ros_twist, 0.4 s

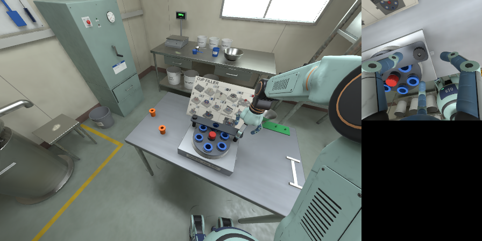R 454 -80 196, 1 1 -100, -94 -34 -1, 88, tips 0 -52 147, 45 25 147, -45 27 146. Base. Camera 52 215 706, 66 5 -75, 7 -100 0

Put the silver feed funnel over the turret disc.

twist: {linear: {x: -0.151, y: 0.055, z: 0.009}, angular: {x: 0.00, y: 0.00, z: 0.00}}
gripper: {position: 0.090}
thumb: {thumb_x: 0.000, thumb_y: 0.000, thumb_z: 0.000}
index: {index_x: -0.002, index_y: 0.003, index_z: 0.001}
middle: {middle_x: 0.000, middle_y: 0.000, middle_z: 0.000}
cmd_vel: {linear: {x: 0.000, y: 0.000}, angular: {z: 0.000}}
